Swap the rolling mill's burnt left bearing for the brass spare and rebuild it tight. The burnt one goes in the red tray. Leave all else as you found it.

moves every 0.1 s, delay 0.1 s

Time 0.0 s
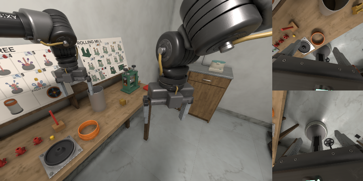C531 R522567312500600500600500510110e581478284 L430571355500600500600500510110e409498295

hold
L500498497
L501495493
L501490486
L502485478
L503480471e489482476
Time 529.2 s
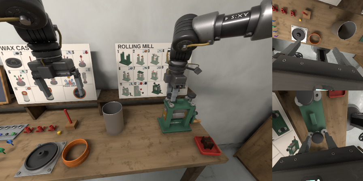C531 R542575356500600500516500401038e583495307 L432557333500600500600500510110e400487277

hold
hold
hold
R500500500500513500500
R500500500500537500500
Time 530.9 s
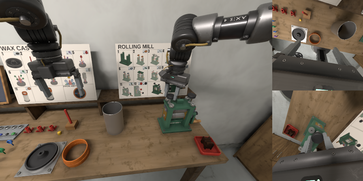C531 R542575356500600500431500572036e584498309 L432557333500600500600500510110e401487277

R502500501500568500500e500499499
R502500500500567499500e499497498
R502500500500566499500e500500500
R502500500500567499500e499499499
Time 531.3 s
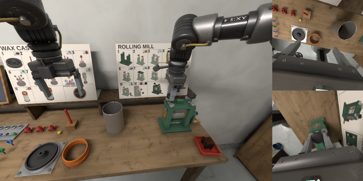C531 R542576356500600500525500597036e585498309 L432557333500600500600500510110e401487277

R502500500500567499500e499501500
R502500500500568499500e499499499
R502500499500567499500e500500500
R502500499500567499500
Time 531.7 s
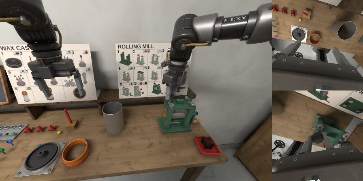C531 R542575356500600500586500551036e585498309 L432557333500600500600500510110e401487277

R502500499500553500500
R501500499500530500500
hold
hold
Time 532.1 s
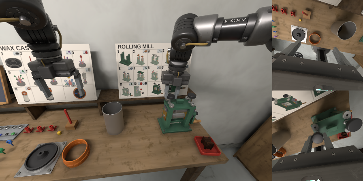C531 R542575356500600500600500494036e586500311 L432557333500600500600500510110e400487277

hold
R501500499500500499512
hold
hold
hold
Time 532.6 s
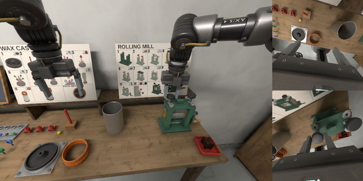C531 R542576356500600500600500493048e586500311 L432557333500600500600500510110e400487277

R500499500500495500500
R500499500500475500500e497494495
R500500500500452500500
R500500499500437500500e494489492
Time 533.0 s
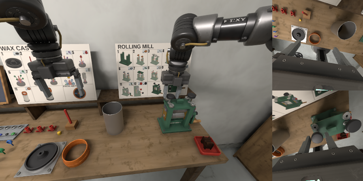C531 R542575356500600500600500505048e585499310 L432557333500600500600500510110e400487277

R500500499499433500500
R500500500499433500500
R499500500500433500500
R499499500500433500500e499498498
